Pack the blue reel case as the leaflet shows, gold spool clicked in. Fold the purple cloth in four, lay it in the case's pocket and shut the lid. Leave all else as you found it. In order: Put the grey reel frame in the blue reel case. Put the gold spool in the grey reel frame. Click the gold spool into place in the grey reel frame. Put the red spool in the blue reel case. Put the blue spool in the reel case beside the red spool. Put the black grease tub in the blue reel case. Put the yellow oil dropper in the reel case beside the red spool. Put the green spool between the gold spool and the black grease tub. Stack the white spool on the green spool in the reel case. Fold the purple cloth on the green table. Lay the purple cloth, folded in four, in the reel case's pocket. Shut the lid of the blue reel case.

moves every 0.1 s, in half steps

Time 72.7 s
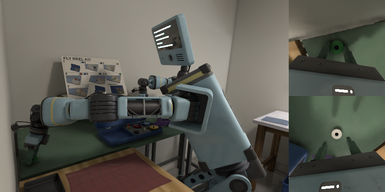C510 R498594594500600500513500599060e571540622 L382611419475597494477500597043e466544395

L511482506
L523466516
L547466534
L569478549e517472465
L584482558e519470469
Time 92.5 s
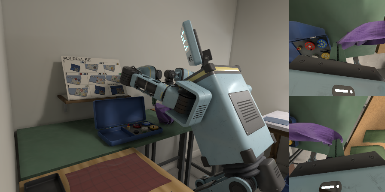C510 R549573585500600500535500594002e622526609 L520572557500600500597500522002e479522492

R511420524501488498500e513462493 L487418523500524500500
R510430523501490498500e512462491 L487428523500520500500
R508440519500492500500 L490440520500516500500
R508452516500494500500 L493452515500514500500
R507462513500496500500 L493462512500512500500
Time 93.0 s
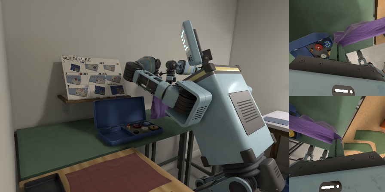C510 R552556590500600501527499596002e625518607 L517555562501600500600499506002e483516494

R504470511500496500500 L494470511502508501500
R502478507 L495478506500506503500
R502488504 L496488502
hold
hold
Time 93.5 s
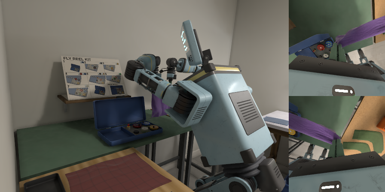C510 R552552591500600500526500597002e626517607 L516551563500600501600500502002e485514495

hold
R502524501 L498524499e497504498
R503548500 L500546497e491512495
R507562495 L503560492
R513562487 L510562485
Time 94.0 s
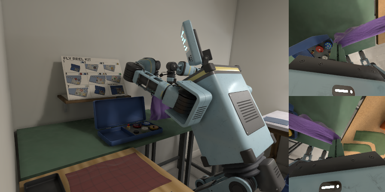C510 R553562590500600500526500597002e627520608 L517561563500600501600500502002e483516495

R525552469 L524552466498500499500
R537534453e523504506 L535534452
R542526446 L539526444
R542530449 L540530445
R536544457 L533544455e488508486
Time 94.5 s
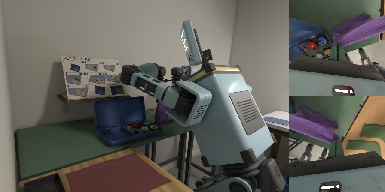C510 R562571579500600501526499597002e632523610 L527570551500600501600500502002e479520491

R528558464 L527556463
R525564469 L523564467
R523566470 L522566469
R524566473e505526507 L521564470
R523566474e503524505 L521564470
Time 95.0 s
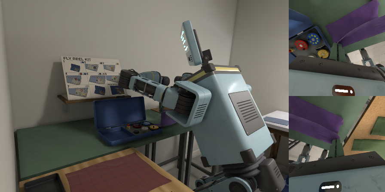C510 R568588571500600501526500597002e634530612 L533587543500600500600500502002e477526490

R520558475 L519556472e493520499
R516546480 L516546477
R511526489 L508526486
hold
L500504497
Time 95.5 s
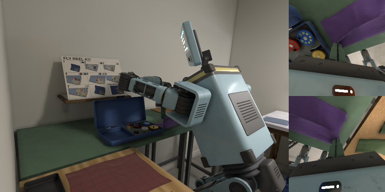C510 R571595567500600500526500597002e633534613 L535594540500600500600500502002e476530491

hold
hold
hold
R494482508501494498500 L493482505500502500500
R488462516501490498500 L488462516
R482442524500486500500 L480442525500502500500
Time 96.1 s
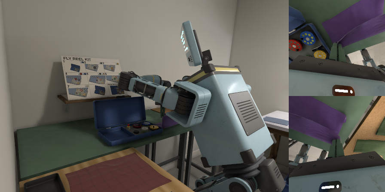C510 R569591569500600501523499597002e633533613 L534591541500600501600500501002e476528490

R478432531500482500500 L477430530500504500500
R476424534500480500500e498464493 L474424533e510464497
R474424533500480497500e493464492 L473426535499502502500e512464501
R473426535501482498500e489468491 L472426536499504502500e515466504
R470430538500482500500e487472490 L470430538
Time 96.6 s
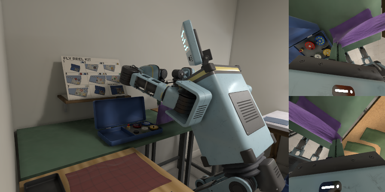C510 R563572577500600500506500600002e632524611 L527571550501600500600499498002e479520490

R469430539500482500500 L468430541
R471434541500484500500 L468434541500504503500
R473444537501488498500 L472446536
R476454534503490500500 L475454531
R482464526502490501500 L477464526
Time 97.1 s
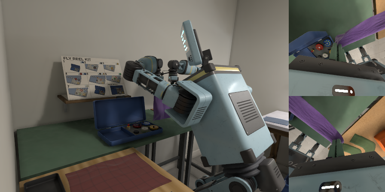C510 R555555587500600500492500600002e627519608 L520554560501600500600499496002e483514494

R486472522500492500500 L481472521500502500500
R489478517 L488478516
R492484514503496500500 L489482511
R494490508
hold
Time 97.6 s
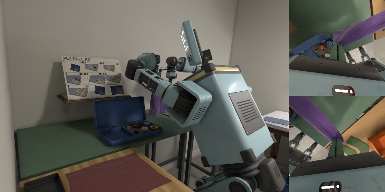C510 R552549591500600500487500599002e625517607 L517548564501600500600499495002e486513496

hold
R502502501
hold
hold
hold
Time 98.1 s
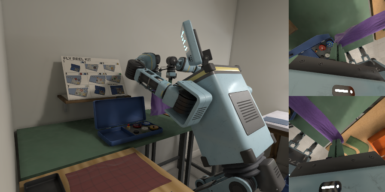C510 R552549591500600501487499599002e625517607 L517549564501600500600499495002e486513496

hold
hold
hold
hold
hold
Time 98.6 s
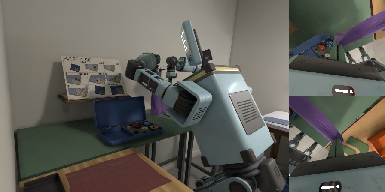C510 R552549591500600501487499599002e625517607 L517549564501600500600499495002e486513496

hold
hold
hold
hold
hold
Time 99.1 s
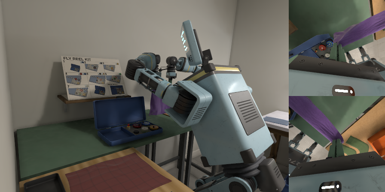C510 R552549591500600501487499599002e625517607 L517549564501600500600499495002e486513496

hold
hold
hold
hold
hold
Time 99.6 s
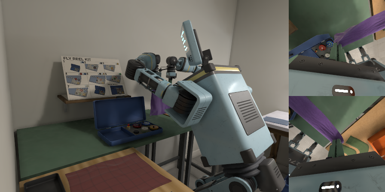C510 R552549591500600501487499599002e625517607 L517549564501600500600499495002e486513496

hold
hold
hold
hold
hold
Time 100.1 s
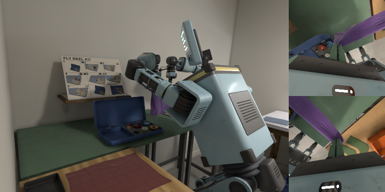C510 R552549591500600501487499599002e625517607 L517549564501600500600499495002e486513496

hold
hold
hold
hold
R502522501 L500522500
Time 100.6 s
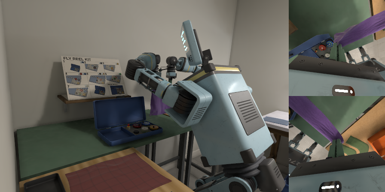C510 R552550591500600501487499599002e625517607 L517549564501600500600499495002e486513496

R503544502 L502542501e493514499
R503560502e510524510 L502560501e490520500
R506566499e514524511 L502564497
R515558484 L512560481
R526548467 L523548464
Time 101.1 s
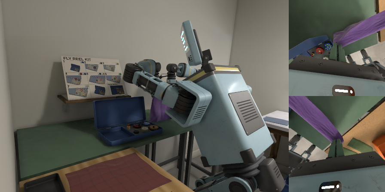C510 R554564589500600501487499599002e627522609 L519563562501600500600499495002e483518495

R533534455 L531534453
R535526449 L534524447
R535528449 L534528447
R533538455 L530538452e487510485
R528550464 L526550460e489512489
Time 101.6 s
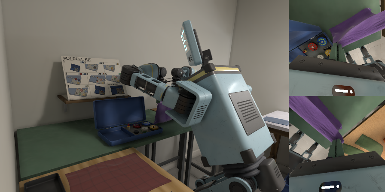C510 R562572577500600501487499599002e631526611 L527571550500600501600500495002e479520490

R523558470 L523558467e489520494
R521562473 L521562470e490524497
R521564473 L519564472
R521562473e503522505 L521562470
R523560474e502522504 L519560472
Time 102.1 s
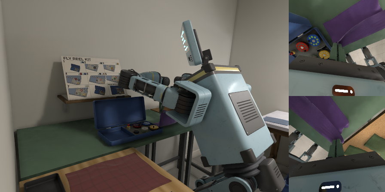C510 R568588570500600501487499599002e632532612 L533587543500600500600500495002e477526490

R521554476e499522504 L518554474
R518544481 L514544478498502499500
R509524489 L510526487
R504510495 L502510494500500500500
hold
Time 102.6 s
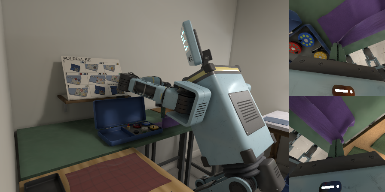C510 R570595567500600501487499599002e632536613 L535594540500600500600500495002e476530491

L501502496
hold
hold
R516494482495500496500 L513494480495500496500
R531484463491500493500 L528484461491500493500
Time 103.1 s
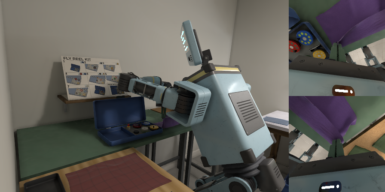C510 R572594565501600498487502599002e632536613 L537593537502600499600498495002e476530490

R542476446487500490500 L539474447487500490500
R547472440484500488500 L545472439485500490500e503486500
R543476445487500487500 L542478444485500490500e503484500
R537484453489500489500 L537484450487500490500e503492500
R532490459489502491500 L532490456489500491500
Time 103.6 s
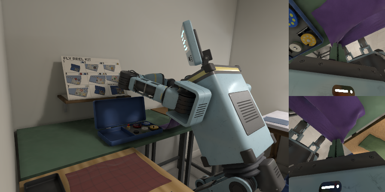C510 R582588551511599487488514598002e632534613 L547587524511599487599489496002e476527490

R526496467492502494500 L524496466492500494500
R508506493500504500500e501494498 L503506492500500500500
R486518522509506505500 L481518521508500506500
R468526544515510510500 L468526541514498511500
R462532552519512512500 L462530549516498515500
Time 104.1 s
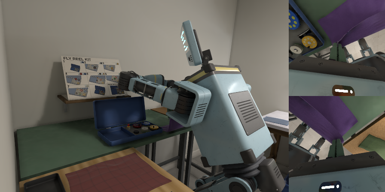C510 R580592555506599492494508599002e632534613 L544591527507599493600493497002e476529490

R466528547519512512500 L465528544515498514500
R473522537515510510500 L472524536513500510500
R486512522508506506500 L482514519508500506500
L493506505
L500502500502500501500
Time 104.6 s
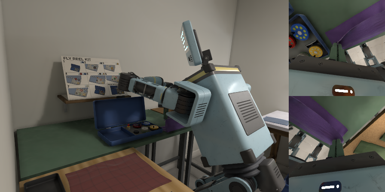C510 R575595561500600500499500600002e632536613 L539594534500600500600500497002e476530491

hold
hold
hold
hold
R493516505501506498490 L494516501500498500500
R487532513501512498500e493510499 L488532506500496500500e495510496
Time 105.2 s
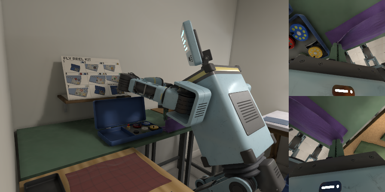C510 R574598562501600500502500600001e632536613 L539597534500600500600500498002e476531491

R483540515500516500500 L484542508500494500500
R483544515500518500500 L484544508500494500500
R489546511500512500500 L488546506
R494546508502506501500 L491544505
R496538505 L495538503
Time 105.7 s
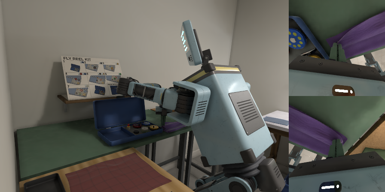C510 R570609565500600500513500599001e630543613 L536608536501600501600499501002e475537491

R499532504500500500534 L497532500499500502533
R502518507 L493518499
R501506511 L490506500500500500500
R502500514 L487500500
R502498514 L487496500
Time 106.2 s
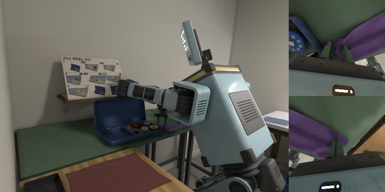C510 R571612568500600500512500599009e631545613 L533611536500600500600500501035e474539490

R503486510 L496480502
R502472507 L506462505
R504464511 L519454508
R506462518e516474500 L530454511500498500534e517466524
R506462525e524470501 L530462511500490500500
